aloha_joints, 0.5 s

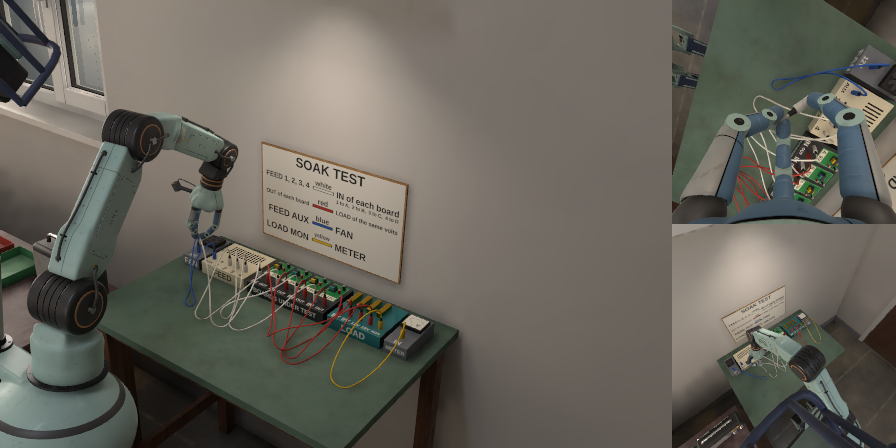R joints -9 25 87 14 68 5, 475 138 216, -17 22 -96, 98 -2 -18, 22, tips 0 -9 147, 33 19 152, -9 4 147. Torso joints 262. Base. Camera -738 -1161 1131, 74 51 -45, 58 -81 3
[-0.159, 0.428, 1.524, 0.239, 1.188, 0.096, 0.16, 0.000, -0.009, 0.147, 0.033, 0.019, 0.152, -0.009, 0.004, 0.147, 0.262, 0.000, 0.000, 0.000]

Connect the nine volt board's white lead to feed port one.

[-0.264, 0.671, 1.151, 0.067, 1.165, 0.888, 0.05, 0.000, -0.006, 0.145, 0.025, 0.014, 0.150, -0.006, 0.003, 0.145, 0.262, 0.000, 0.000, 0.000]
